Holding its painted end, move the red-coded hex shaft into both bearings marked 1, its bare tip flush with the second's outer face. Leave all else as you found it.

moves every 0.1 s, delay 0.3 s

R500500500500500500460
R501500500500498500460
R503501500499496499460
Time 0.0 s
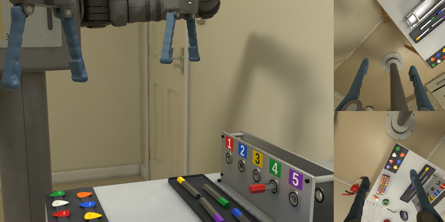C510 R448516406500600500557500582124e365458394 L507511499500600500444500417124e530466577

R507503500499491499460
R511505501498485498460
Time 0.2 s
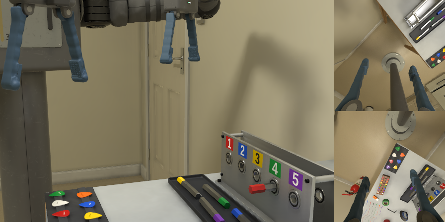C510 R448516406500600500557500582123e365458394 L507511499500600500444500417124e530466577

R517506501497476497460
R522508501495469496460
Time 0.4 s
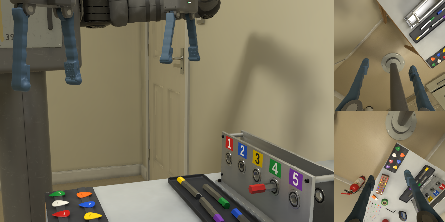C510 R448516405501600499554500584084e366459394 L507511499500600500444500417124e530466577

R527510501494463496460
R530512502493459497463
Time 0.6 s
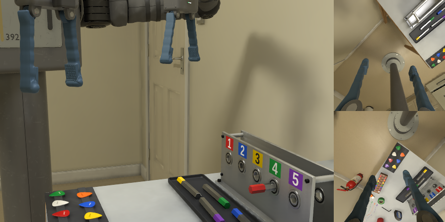C510 R450517406502600499545500589084e367460394 L507511499500600500444500417124e530466577

R532512501492456497500
R533512501490455497500e522532506
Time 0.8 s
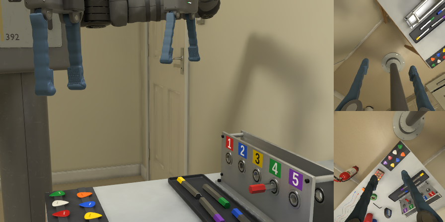C510 R454518406505600496527502596063e369463394 L507511499500600500444500417124e530466577

R533513501489455497500e522534508
R532513501488455498500
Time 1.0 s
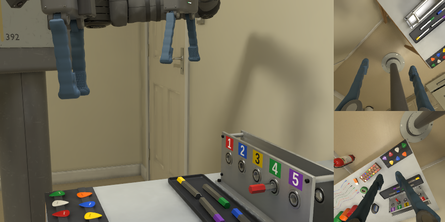C510 R460520406507600494502506600038e373467394 L507511499500600500444500417124e530466577

R532513501488455499500
R532513501487456499500
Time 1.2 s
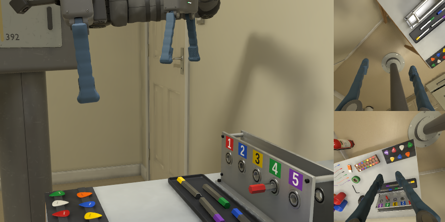C510 R465522406511599491475512596038e377472395 L507511499500600500444500417124e530466577

R533513501486456500500
R533513501485456500500
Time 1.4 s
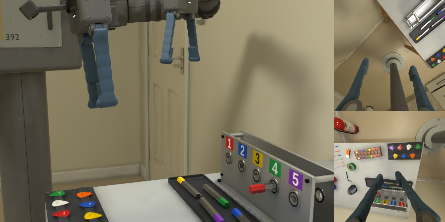C510 R471525406515598488450518585038e381478397 L507511499500600500444500417124e530466577

R533513500484456501500
R532513500483457502500
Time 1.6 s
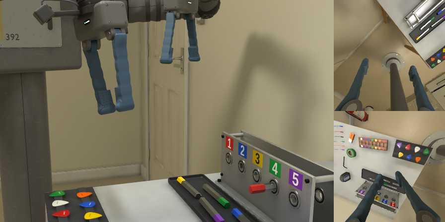C510 R477527406519597485430524567038e384483399 L507511499500600500444500417124e530466577

R532514500482457503500
R532513500481457503500
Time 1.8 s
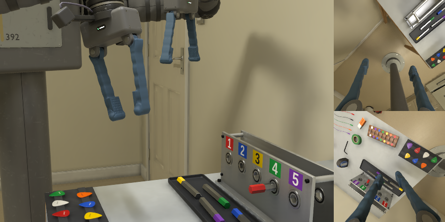C510 R483529407522596482414528543038e388487401 L507511499500600500444500417124e530466577

R532514500481458504500
R532514500480458504500
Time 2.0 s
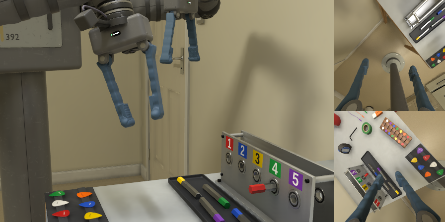C510 R488531406526594479406530517038e391491404 L507511499500600500444500417124e530466577

R532514499479459505500
R532514498478459506500
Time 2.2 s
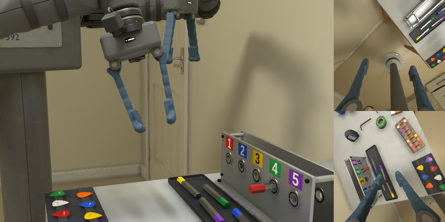C510 R494534406529593476405527489038e395494406 L507511499500600500444500417124e530466577

R532514498478459506500
R532515499477460507500
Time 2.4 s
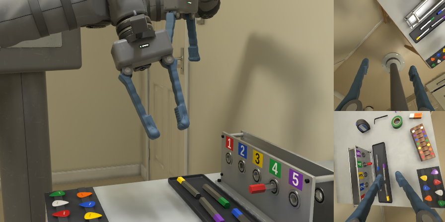C510 R499536406533591473410521462038e397496409 L507511499500600500444500417124e530466577

R531516498476460507500
R531516498476461508500
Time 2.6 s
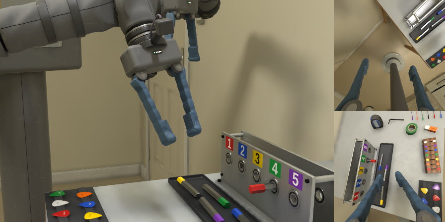C510 R505539406536588470422511439038e400497411 L507511499500600500444500417124e530466577

R530516496475462509500
R530517495474462509500
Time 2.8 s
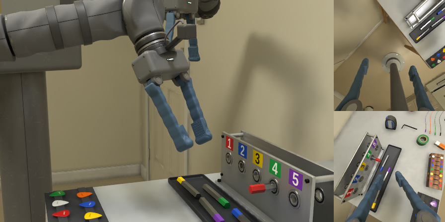C510 R511542406540586468438499421038e403498413 L507511499500600500444500417124e530466577

R528517494474464509500
R525517494475467509500
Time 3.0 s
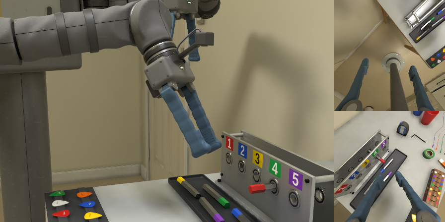C510 R516545405543583465459483410038e405498415 L507511499500600500444500417124e530466577

R521515493478472508500
R517513494482476507500
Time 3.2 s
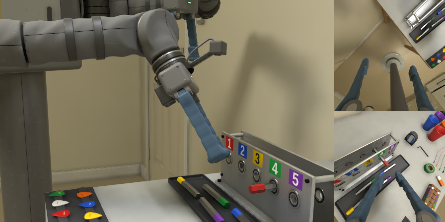C510 R521548404546580462482467407038e408498417 L507511499500600500444500417124e530466577

R512510494486483506500
R507507496490488504500
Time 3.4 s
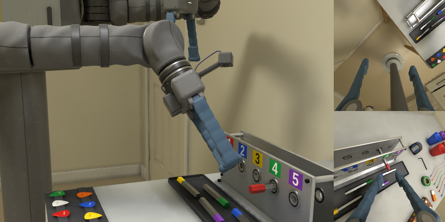C510 R525551403549578460502453412038e410498419 L507511499500600500444500417124e530466577

R504504497
R501502498498497500500
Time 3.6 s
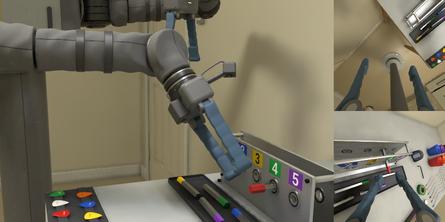C510 R529553402551575459518443420038e412497421 L507511499500600500444500417124e530466577

hold
hold
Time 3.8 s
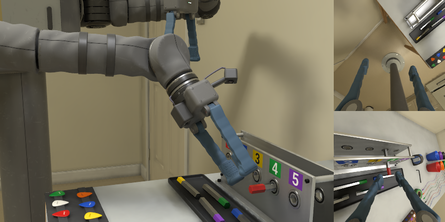C510 R530554402552574458523440423038e413497422 L507511499500600500444500417124e530466577

R500500500500500500500
R500500500500500500496
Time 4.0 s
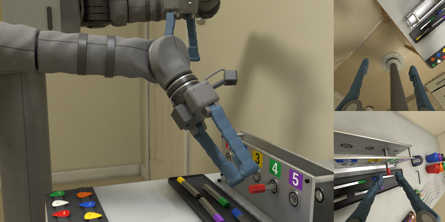C510 R530554401552574458524440424038e413497422 L507511499500600500444500417124e530466577

R502502499
R505505498499500500490
R509509496
R511512494499500500490
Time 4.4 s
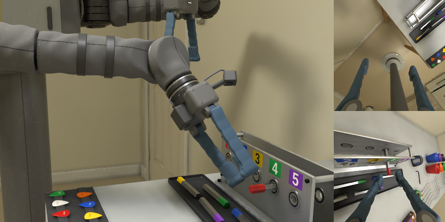C510 R530555401553574458524440424038e413497421 L507511499500600500444500417124e530466577

R512512494
R510511495
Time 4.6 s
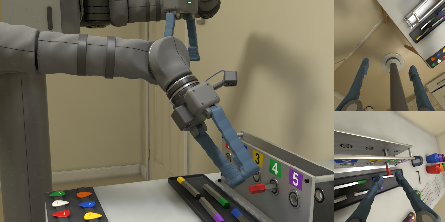C510 R530555401553574458524440424034e413498422 L507511499500600500444500417124e530466577

R507507497
hold
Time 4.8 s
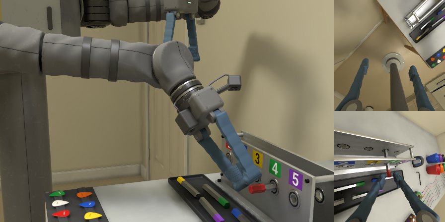C510 R532557400552574457524439424024e415498424 L507511499500600500444500417124e530466577

hold
R500500500500500500476
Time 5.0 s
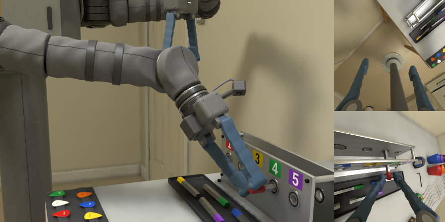C510 R534559399552574457524439424024e417498427 L507511499500600500444500417124e530466577

hold
hold
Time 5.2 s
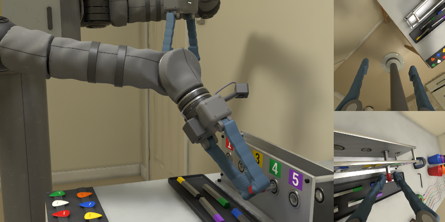C510 R535560399552574457524439424024e418499428 L507511499500600500444500417124e530466577

hold
hold
hold
